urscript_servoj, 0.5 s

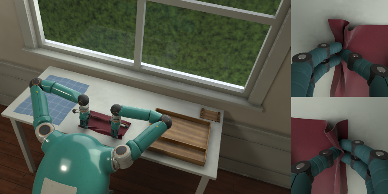R joints 125 64 -67 134 104 -92 -80, 369 -95 17, 0 1 -100, -100 1 0, 0, tips 0 -7 146, 12 7 147, -12 7 147. L joints 142 72 -89 135 -72 80 90, 374 124 17, -1 0 -100, 100 -1 -1, 0, tips 0 10 146, 12 -5 147, -12 -5 147. Torso joints 235. Base. Camera -709 -501 1403, 73 16 -67, 28 -96 8
servoj([2.1890, 1.1095, -1.1733, 2.3399, 1.8160, -1.6038, -1.3949]) # right
rq_move(255) # right
set_thumb([0.000, -0.007, 0.146]) # right
set_index([0.012, 0.007, 0.147]) # right
set_middle([-0.012, 0.007, 0.147]) # right
servoj([2.4868, 1.2608, -1.5501, 2.3644, -1.2538, 1.3898, 1.5784]) # left
rq_move(255) # left
set_thumb([0.000, 0.010, 0.146]) # left
set_index([0.012, -0.005, 0.147]) # left
set_middle([-0.012, -0.005, 0.147]) # left
set_torso([0.235])
set_base([0.000, 0.000, 0.0000])

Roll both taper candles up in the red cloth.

servoj([2.1864, 1.1090, -1.1752, 2.3368, 1.8201, -1.6055, -1.3986]) # right
set_thumb([0.000, 0.000, 0.144]) # right
set_index([0.012, 0.002, 0.145]) # right
set_middle([-0.012, 0.000, 0.146]) # right
servoj([2.4831, 1.2618, -1.5525, 2.3653, -1.2537, 1.3895, 1.5756]) # left
set_thumb([0.000, -0.004, 0.140]) # left
set_index([0.012, 0.007, 0.143]) # left
set_middle([-0.012, 0.006, 0.142]) # left
set_base([0.000, 0.000, 0.0001])
